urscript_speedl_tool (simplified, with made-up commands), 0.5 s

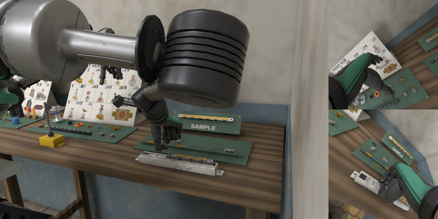R -20 326 700, 0 100 1, 41 -1 91, 3, tips 18 34 107, 18 58 107, 7 45 63, -10 43 56, -22 42 51. L -218 147 989, 0 100 0, -43 0 -90, 96, tips 15 12 123, 21 -106 124, 4 -106 125, -13 -107 122, -28 -104 102. Base. Camera 370, -2 28 96, 100 6 0

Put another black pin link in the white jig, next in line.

right: speedl(in_tool([0.001, -0.017, 0.003, 0.00, 0.00, 0.02]), a=5)
right: rq_move(254)
right: set_thumb([0.000, 0.000, 0.000])
right: set_index([0.000, 0.000, 0.000])
right: set_middle([0.000, 0.000, 0.000])
right: set_ring([0.000, 0.000, 0.000])
right: set_little([0.000, 0.000, 0.000])
left: speedl(in_tool([0.000, 0.000, 0.000, 0.00, 0.00, 0.00]), a=5)
left: rq_move(0)
left: set_thumb([0.000, 0.000, 0.000])
left: set_index([0.000, 0.000, 0.000])
left: set_middle([0.000, 0.000, 0.000])
left: set_ring([0.000, 0.000, 0.000])
left: set_little([0.000, 0.000, 0.000])
set_base([0.000, 0.000, 0.000])
